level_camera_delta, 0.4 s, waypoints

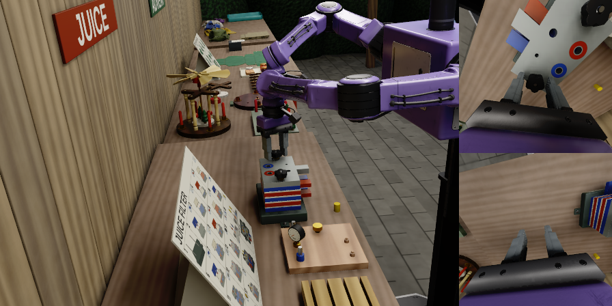R 121 516 1458, -1 100 0, 1 0 -100, 38. L 92 556 1250, 0 100 0, -90 0 -44, 45. Base. Camera 1548, -3 40 92, 100 8 0

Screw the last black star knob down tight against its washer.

R500500500500500500500 L500500500500489500460 B500500500
